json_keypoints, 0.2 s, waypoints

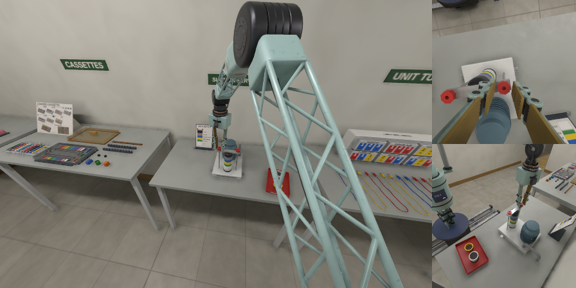R 858 331 246, 0 0 -100, 31 95 0, 38. Camera 67 224 834, 80 13 -58, 16 -99 0
{"arm": {"points": [858.2, 330.5, 365.7, 849.1, 303.1, 245.7, 866.8, 358.2, 245.8]}}

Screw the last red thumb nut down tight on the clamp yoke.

{"arm": {"points": [858.4, 330.5, 365.4, 852.6, 313.6, 245.4, 863.7, 347.7, 245.4]}}
